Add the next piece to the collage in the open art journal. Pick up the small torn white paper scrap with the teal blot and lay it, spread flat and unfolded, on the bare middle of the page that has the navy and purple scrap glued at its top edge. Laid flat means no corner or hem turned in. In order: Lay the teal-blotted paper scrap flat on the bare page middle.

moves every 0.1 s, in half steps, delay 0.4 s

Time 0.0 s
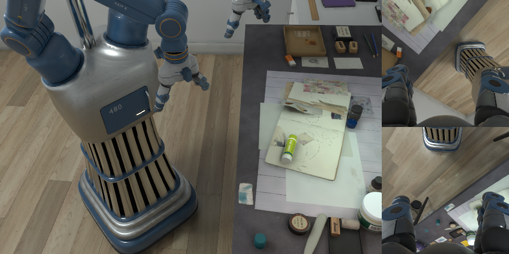C546 R484660436500600500580500560115t500428616i515570617m485570617e415572445 L535653505500600500420500440114t500572616i515429617m485429617e480560544

hold
R500502500 L500504500
R500512500e500514500 L500512500e500514500
R500526500e500528500 L500526500e498528501
R498538501e500538500 L500536500e498538501
R500546500e502542499 L500546500e502540499
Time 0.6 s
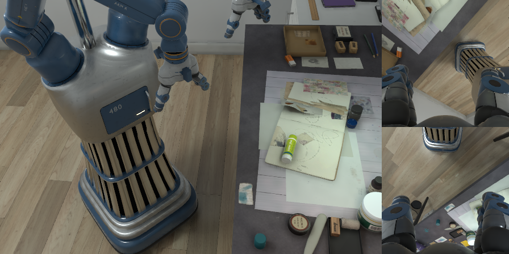C546 R484660436500600500580500560115t500428616i515570617m485570617e415572445 L535653505500600500420500440114t500572616i515429617m485429617e480560544

R500550500e503544498 L498550501e503542498
R500546500e502542499 L498546501e502542499
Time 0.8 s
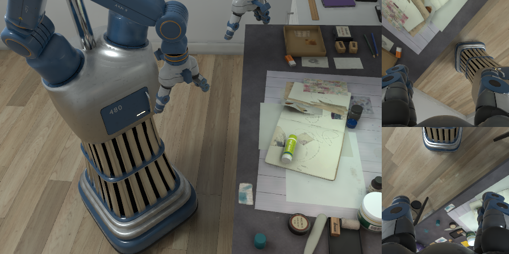C546 R484662436500600500580500560115t500428616i515570617m485570617e415573445 L535656505500600500420500440114t500572616i515429617m485429617e480561544

R498542501e500540500 L500542500e500540500
R498536501e498538501 L500536500e500540500
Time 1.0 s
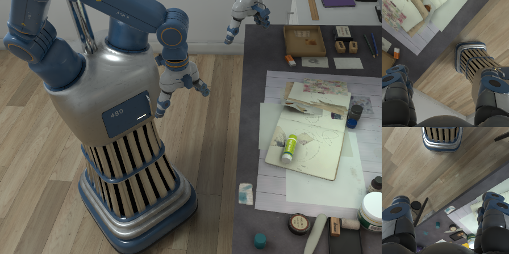C546 R484667436500600500580500560115t500428616i515570617m485570617e415578445 L535660505500600500420500440114t500572616i515429617m485429617e480565544

R500536500e498540501 L500536500e498540501
R500540500e500542500 L498538501e498540501
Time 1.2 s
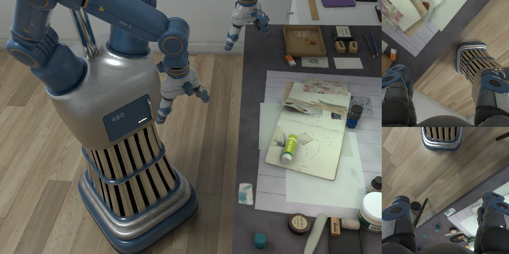C546 R485673436500600500580500560115t500428616i515570617m485570617e416583445 L535666505500600500420500440114t500572616i515429617m485429617e481570543

R498540501e500540500 L498540501e498540501
R498540501e500540500 L500542500e500540500
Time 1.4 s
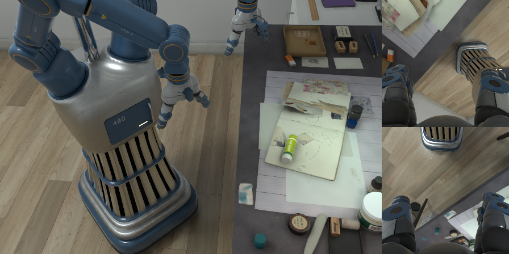C546 R484677436500600500580500560115t500428616i515570617m485570617e416587445 L535670505500600500420500440114t500572616i515429617m485429617e481574543

R500538500e500540500 L501540502e500540500
R500540500e500542500 L500540500e500540500
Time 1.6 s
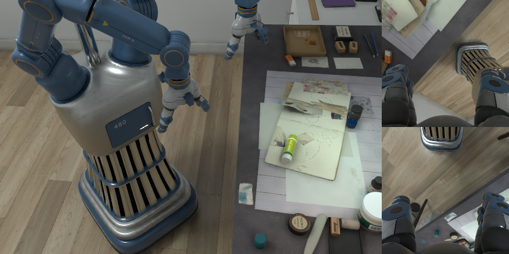C546 R484682436500600500580500560115t500428616i515570617m485570617e416591445 L535675505500600500420500440114t500572616i515429617m485429617e481579543

R500540500e500542500 L500538500e498540501
R500538500e500540500 L498538501e498540501
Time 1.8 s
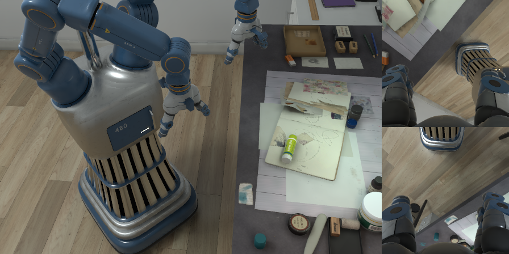C546 R484686436500600500580500560115t500428616i515570617m485570617e416596445 L535679505500600500420500440114t500572616i515429617m485429617e481583543

R500530500e498538501 L498530501e496538505
R498520501e497528502 L500520500e496532505
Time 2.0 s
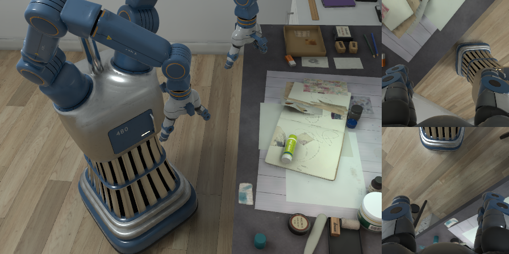C546 R484690436500600500580500560115t500428616i515570617m485570617e416600445 L535684505500600500420500440114t500572616i515429617m485429617e481588543

hold
hold
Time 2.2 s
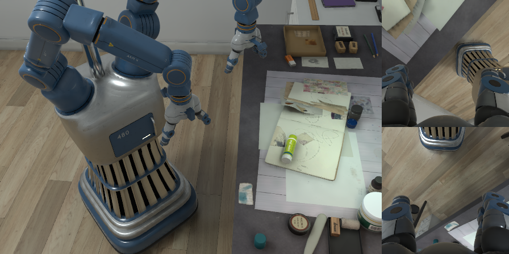C546 R484695436500600500580500560115t500428616i515570617m485570617e416605445 L535688505500600500420500440114t500572616i515429617m485429617e481592543

hold
R500502500
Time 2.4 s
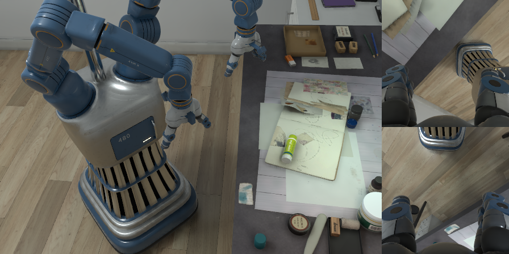C546 R484698436500600500580500560115t500428616i515570617m485570617e415609445 L535691505500600500420500440114t500572616i515429617m485429617e481596544

hold
R494498499 L497502495500502500500t500498500i500504500m500504500
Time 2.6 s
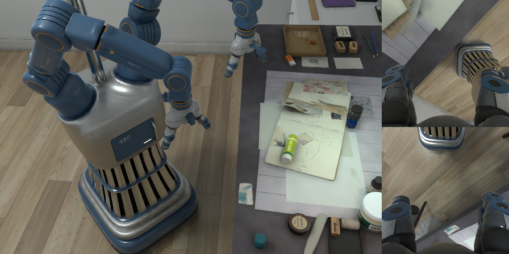C546 R484698436500600500580500560115t500428616i515570617m485570617e415611445 L535691505500600500420500440114t500572616i515429617m485429617e480599544

R470494492 L491502470499508496500t500491500i500509500m500509500
R442488484 L486504442499516491500t500488500i500512500m500512500
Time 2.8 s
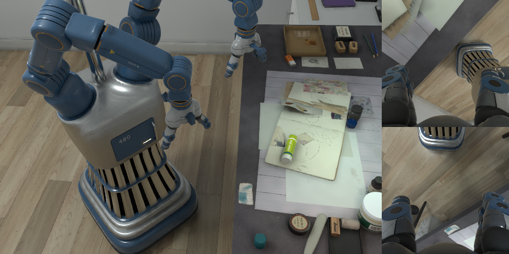C546 R484698436500600500580500560115t500428616i515570617m485570617e415611445 L535691505500600500420500440114t500572616i515429617m485429617e480598544

R423484478 L481504421497524490500t500489499i500511499m500511499
R416482479 L478506413498530487500t500490499i500511499m500511499
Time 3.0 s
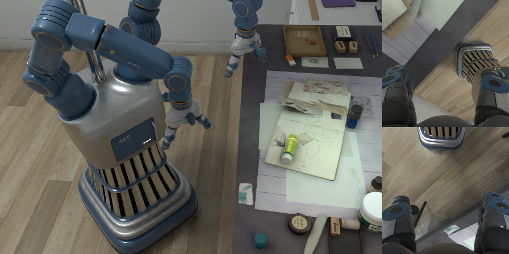C546 R484699436500600500580500560115t500428616i515570617m485570617e415611445 L535692505500600500420500440114t500572616i515430617m485430617e480598544

R415482477 L478506413498534487500t500489500i500511500m500511500
R412480476 L477506416497534485500t500499500i500501500m500501500
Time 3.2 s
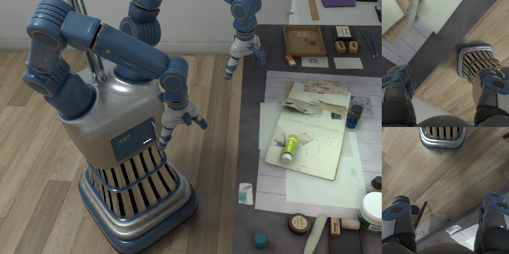C546 R480698435500600500580500560115t500428616i515570617m485570617e413609445 L534692501502600500418502443108t500567617i515436618m485436618e480598543

R415480477 L481506421497532485500t500492500i500506500m500506500
R419482479 L481506425497532485500t500497500i500503500m500503500
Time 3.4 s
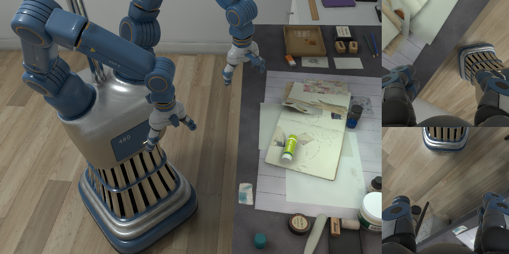C546 R471696432500600500580500560115t500428616i515570617m485570617e406606445 L532693492506600499413505452094t500560616i515443618m485443618e481598540

R426484482 L482504427495534486500t500496500i500505500m500505500
R436486482 L482504429495534486500t500495500i500504500m500504500
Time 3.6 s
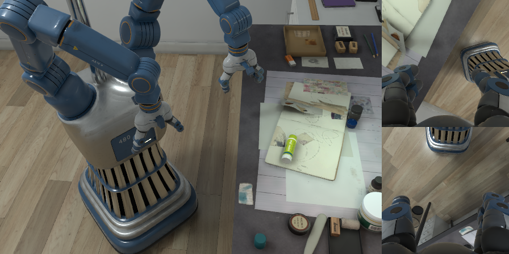C546 R462694430501600500580500561115t500428616i515570617m485570617e398603445 L530693482511599497407509464083t500554616i515449617m485449617e482599536

R448490485 L481504432497534485500t500487499i500510499m500510499
R461492491 L483504431498534487500t500497500i500502500m500502500
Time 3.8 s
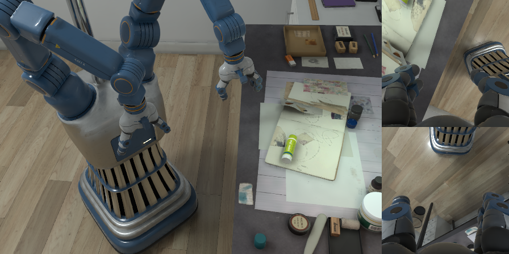C546 R453692427501600500580500560115t500428616i515570617m485570617e389600446 L527694473516599494404514475079t500552616i515450617m485450617e482599532

R479496495 L483504431498532487500t500502500i500499500m500499500
L484506433497532485500
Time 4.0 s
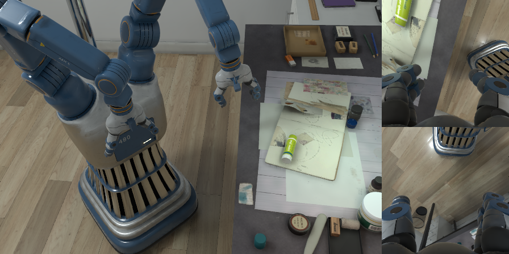C546 R445690425501600500580500560115t500428616i515570617m485570617e382599448 L526695465520597491403519487075t500550616i515452617m485452617e483599528

R500500500 L483506434497534485500
L483504434497534485500
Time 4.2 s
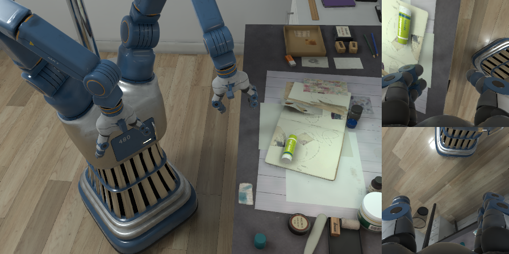C546 R439689423500600500580500561115t500428616i515570617m485570617e377598449 L524695458524596487403524500065t500544616i515456617m485456617e483600524

L483504431497534485500
L483506431497532485500
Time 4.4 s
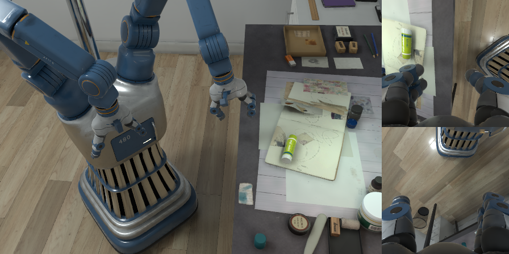C546 R438689423500600500580500560115t500428616i515570617m485570617e375597450 L522696450527595483405529511068t500546616i515455617m485455617e483601520

L484508428495532486500
L484512428495534486500
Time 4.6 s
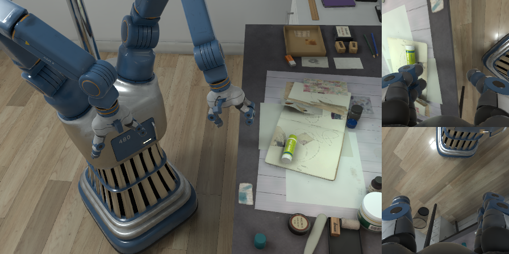C546 R438689423500600500580500560115t500428616i515570617m485570617e375597450 L520696443530593479409535523070t500547616i515454617m485454617e483602516

L485518427497534485500
L490528426497534485500
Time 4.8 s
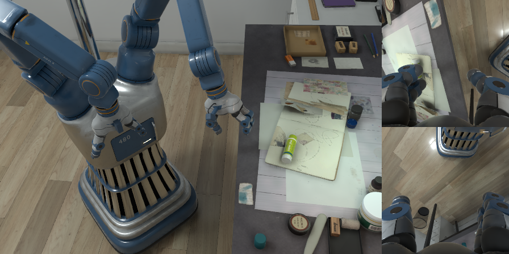C546 R438689423500600500580500560115t500428616i515570617m485570617e375597450 L518697435532591474415540534071t500548616i515454617m485454617e482603511

L494542429498534487500
L500556434498532487500
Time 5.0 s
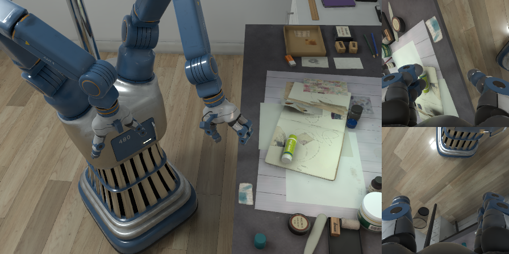C546 R438689423500600500580500560115t500428616i515570617m485570617e376597450 L517698427533589469422545544071t500548616i515454617m485454617e482605507

L507566451496528488500
L510568469496522491500
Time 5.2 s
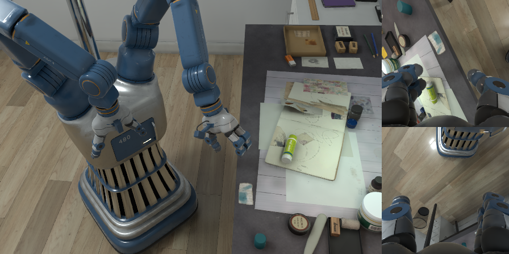C546 R438689423500600500580500560115t500428616i515570617m485570617e376597450 L515701419534587463431549553071t500548616i515454617m485454617e482607501

L512560486498514494500
L514546495499506496500
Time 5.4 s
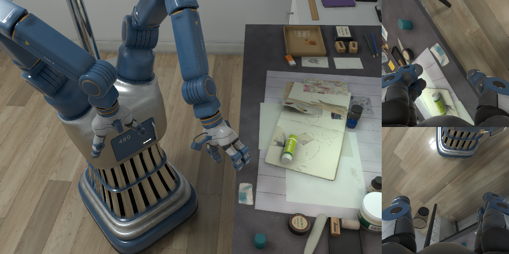C546 R438689423500600500580500560115t500428616i515570617m485570617e376597450 L515706411533585459441553561071t500548616i515454617m485454617e482611495

L509522499499502498500
L503506500
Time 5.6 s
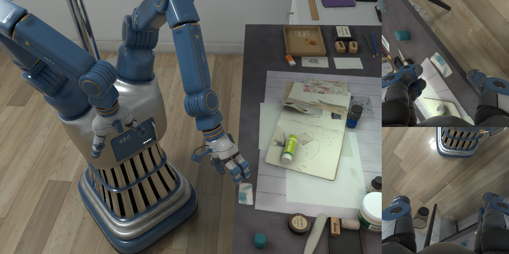C546 R438689423500600500580500560115t500428616i515570617m485570617e376597450 L516713406532583455450556566071t500548616i515454617m485454617e482616488

hold
hold
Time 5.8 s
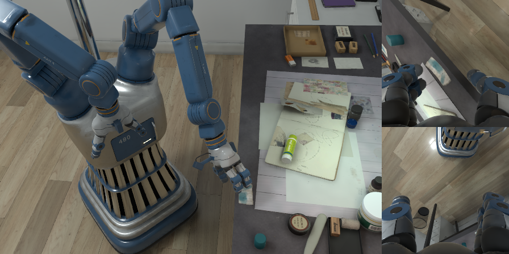C546 R438689423500600500580500560115t500428616i515570617m485570617e376597450 L517720405532582453454557568071t500548616i515454617m485454617e481620483

hold
L502504499
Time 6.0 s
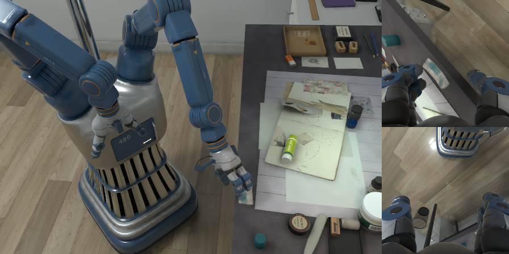C546 R438689423500600500580500560115t500428616i515570617m485570617e376597450 L518722405532582453454557568071t500548616i515454617m485454617e479622480

L503508498
L503508498
L502508496
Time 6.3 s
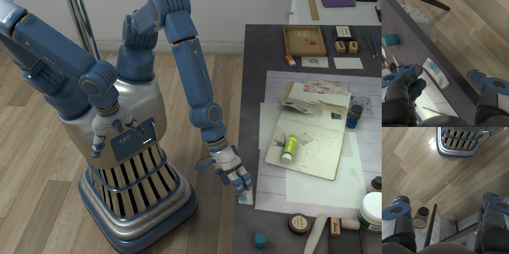C546 R438689423500600500580500560115t500428616i515570617m485570617e376597450 L518722405532582453454557568071t500548616i515454617m485454617e479622480

L502508496
L502510496
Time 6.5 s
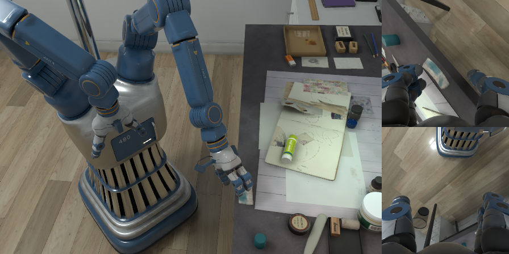C546 R438689423500600500580500560115t500428616i515570617m485570617e376597450 L518722405532582453454557568071t500548616i515454617m485454617e479622480

L505510497
L502508496
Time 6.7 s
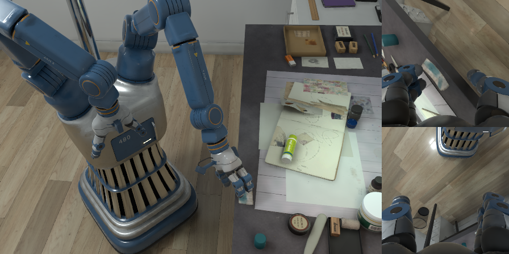C546 R438689423500600500580500560115t500428616i515570617m485570617e376597450 L518723404532582453454557568071t500548616i515454617m485454617e479623479

L502508499
L500508500
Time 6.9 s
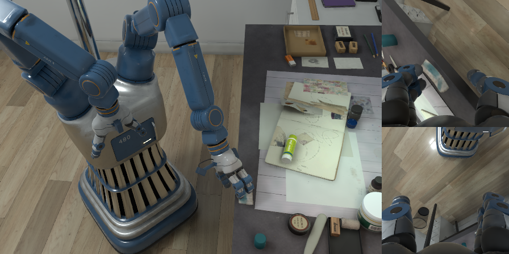C546 R438689423500600500580500560115t500428616i515570617m485570617e376597450 L518724404532582453454557568071t500548616i515454617m485454617e479624478

L500508500
L500508500
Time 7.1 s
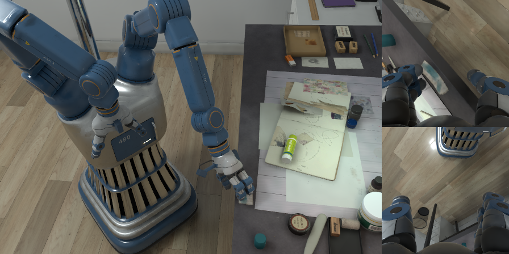C546 R438689423500600500580500560115t500428616i515570617m485570617e376597450 L519725403532582453454557568071t500548616i515454617m485454617e479625478

L500508500
L500508500
